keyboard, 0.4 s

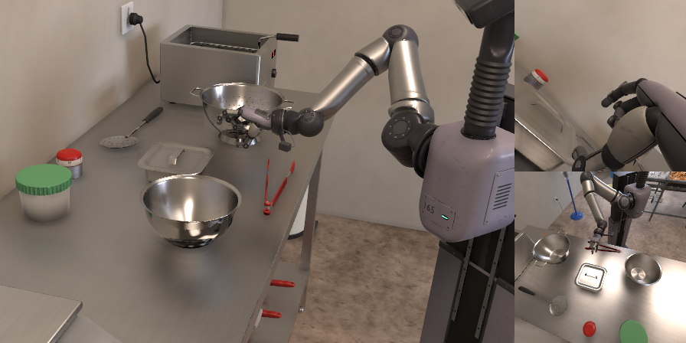R -29 640 1556, -69 71 16, -69 -71 16, 39, tips 13 4 97, 12 75 98, 5 36 62, -8 34 55. Camera 765, 3 43 90, 100 -6 0

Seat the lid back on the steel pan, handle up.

> d9 r14 s2
